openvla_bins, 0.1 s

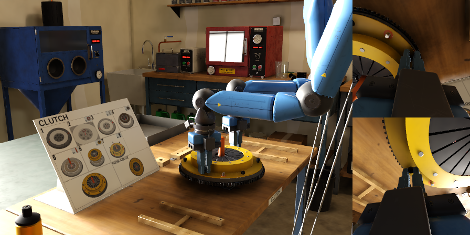R 226 113 1439, 2 97 23, -88 13 -47, 11. L 90 166 1218, 1 97 23, -94 9 -34, 11. Base. Camera 1343, -1 -97 -23

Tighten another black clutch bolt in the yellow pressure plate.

129 128 128 129 172 138 0 126 128 128 129 172 138 0 128 128 128
